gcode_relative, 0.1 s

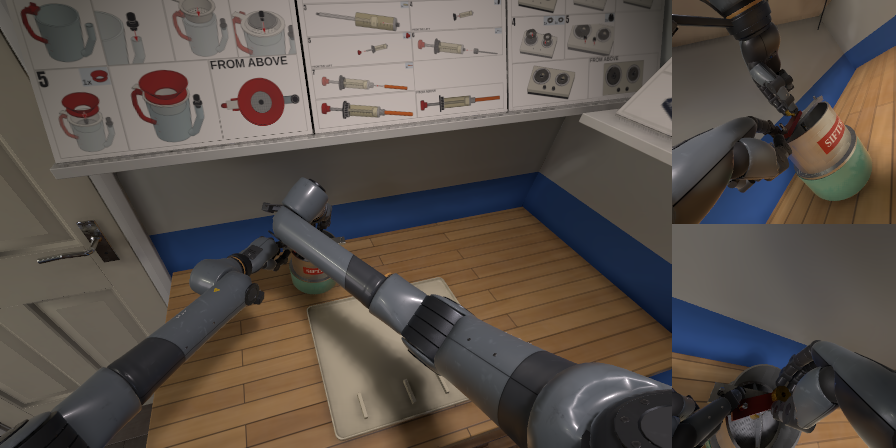R 742 -174 173, 0 3 -100, 86 -52 -1, 17, tips 16 31 123, 25 64 124, 6 64 124, -13 41 58. L 722 -72 119, 32 -33 -89, -62 64 -46, 0, tips 35 -77 94, 30 -110 120, 6 -40 65, -13 -37 60. Base. Camera 146 -28 743, 71 -25 -66, -33 -94 0

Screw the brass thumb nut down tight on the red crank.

T1 G91 G1 X0.4 Y0.6 Z-0.3 A0.0 B0.1 C-8.7 S15.6
T1 M100 (thumb) -0.1 -4.2 1.1
T1 M100 (index) 0.0 1.9 0.0
T1 M100 (middle) 0.0 2.0 0.1
